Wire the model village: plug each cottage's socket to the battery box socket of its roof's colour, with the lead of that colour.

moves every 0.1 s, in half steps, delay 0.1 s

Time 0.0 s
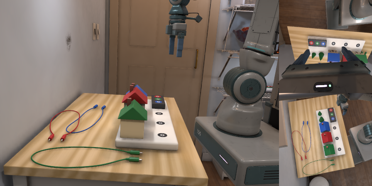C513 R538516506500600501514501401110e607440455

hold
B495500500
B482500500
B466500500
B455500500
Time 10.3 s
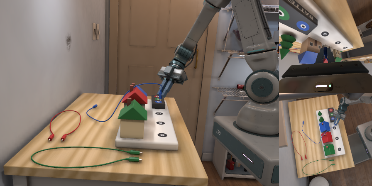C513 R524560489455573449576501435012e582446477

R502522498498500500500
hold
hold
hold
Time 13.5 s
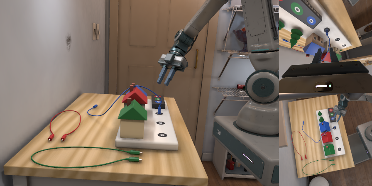C513 R523542494463583459579505438028e592441466

R425470521533490483500
R417486524533492483500
R415492525533492485500
R413496525533492485500
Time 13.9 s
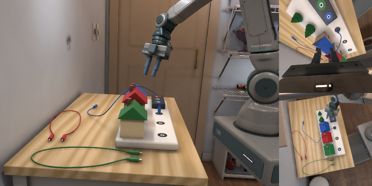C513 R506537499477595479583508445030e584443466

R413500525533490485500
R415504525533490485500
R417506524533490485500
R417512524533492485500
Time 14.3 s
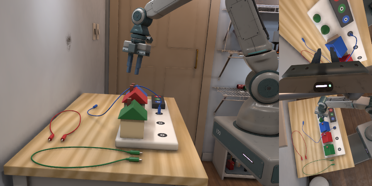C513 R489538505489599500588510453030e568449465

R417522524533492485500
R421532523533492485500
R425538524533490485500
R429548522533490485500
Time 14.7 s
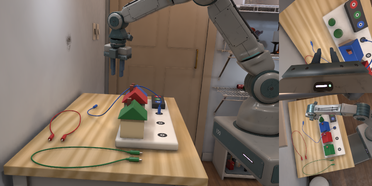C513 R472543510500597523592509461030e549461463

R433554521535492484500
R438560518535492484500
R443564519533490485500
R447568518533490485500
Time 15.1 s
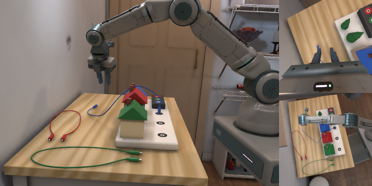C513 R460554513509590544594506468030e536474459

R449570519533490485500
R455574518532490485500
R463576520530492485500
R479564517521494491500
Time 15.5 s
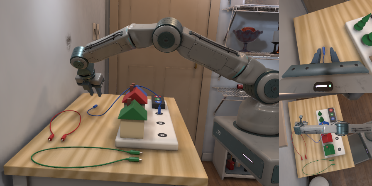C513 R450570518516574565597501476030e521501455

R492546510509498496500
R501518506
hold
R500500500
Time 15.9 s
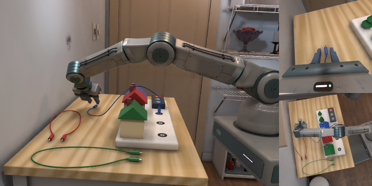C513 R448576519517571568597500476030e519508455

hold
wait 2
R503502503
R503506505e499504494
R504508507
